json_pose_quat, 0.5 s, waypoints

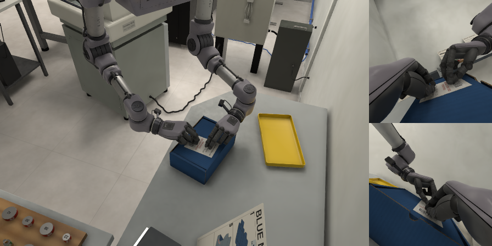R 328 -65 888, 52 47 -71, 62 36 69, 0, tips 15 50 122, 21 57 127, 5 55 125, -11 41 62, -27 39 56. L 381 -33 892, 5 -71 -70, -39 64 -67, 0, tips 16 -47 123, 21 -58 126, 5 -54 126, -11 -41 60, -27 -38 55. Base. Camera 868 -522 1695, -56 43 -71, 60 80 1
{"right": {"position": [0.328, -0.065, 0.888], "rotation": [0.127, 0.439, 0.815, 0.357], "gripper": 0.000, "thumb": [0.015, 0.050, 0.122], "index": [0.021, 0.057, 0.127], "middle": [0.005, 0.055, 0.125], "ring": [-0.011, 0.041, 0.062], "little": [-0.027, 0.039, 0.056]}, "left": {"position": [0.381, -0.033, 0.892], "rotation": [0.051, 0.193, -0.903, 0.381], "gripper": 0.000, "thumb": [0.016, -0.047, 0.123], "index": [0.021, -0.058, 0.126], "middle": [0.005, -0.054, 0.126], "ring": [-0.011, -0.041, 0.060], "little": [-0.027, -0.038, 0.055]}, "base": [0.000, 0.000, 0.000]}

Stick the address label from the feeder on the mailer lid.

{"right": {"position": [0.312, -0.066, 0.884], "rotation": [0.125, 0.439, 0.816, 0.355], "thumb": [0.016, 0.049, 0.122], "index": [0.021, 0.049, 0.124], "middle": [0.005, 0.050, 0.123], "ring": [-0.012, 0.041, 0.061], "little": [-0.027, 0.039, 0.055]}, "left": {"position": [0.379, -0.034, 0.887], "rotation": [0.054, 0.195, -0.904, 0.377], "thumb": [0.016, -0.046, 0.124], "index": [0.022, -0.057, 0.125], "middle": [0.005, -0.052, 0.126], "ring": [-0.012, -0.041, 0.061], "little": [-0.027, -0.039, 0.055]}}
